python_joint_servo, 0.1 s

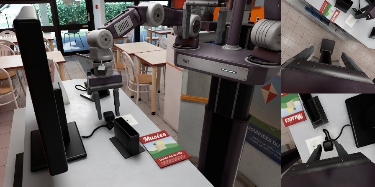R joints -2 70 42 10 65 -68, 605 -134 40, 7 15 -99, 91 -42 0, 52. L joints -26 4 96 0 80 26, 341 53 301, 0 0 -100, 0 -100 0, 110. Torso joints 924. Camera 1001 427 434, -64 -64 -42, -71 71 -1
right.servo_j([-0.027, 1.214, 0.733, 0.168, 1.127, -1.181])
right.gripper.move(0.052)
left.servo_j([-0.449, 0.078, 1.667, -0.001, 1.397, 0.449])
left.gripper.move(0.110)
torso.move(0.924)

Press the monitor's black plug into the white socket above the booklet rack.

right.servo_j([-0.028, 1.219, 0.725, 0.168, 1.130, -1.180])
left.servo_j([-0.448, 0.079, 1.666, -0.001, 1.397, 0.448])
